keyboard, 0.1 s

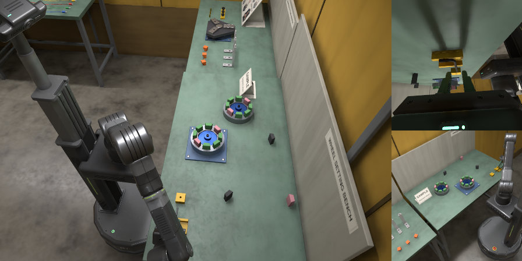R -85 1031 385, 9 64 76, -99 1 11, 25. Base. Camera 1949, 0 77 64, 100 0 0

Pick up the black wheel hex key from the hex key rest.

> f3
